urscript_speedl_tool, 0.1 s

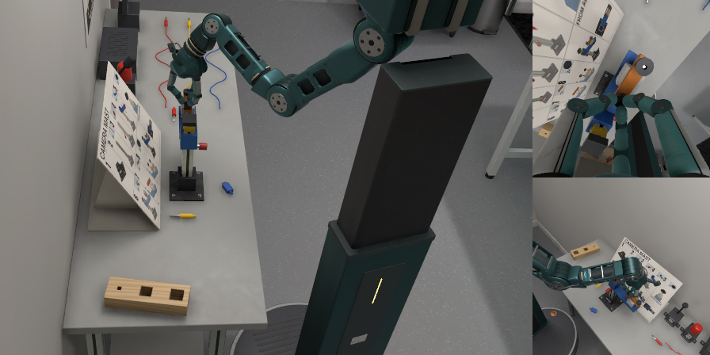R -90 1118 1504, 2 100 -3, 99 -2 12, 10, tips 0 -16 153, 10 6 151, -10 6 150. Base. Camera 1360, 8 68 73, 99 -12 0

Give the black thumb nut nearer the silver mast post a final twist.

speedl(in_tool([0.000, 0.003, -0.050, 0.00, 0.02, 1.13]), a=5)
rq_move(221)
set_thumb([0.000, 0.016, -0.009])
set_index([0.000, 0.000, 0.000])
set_middle([-0.016, 0.013, 0.007])
set_base([0.000, 0.000, 0.00])
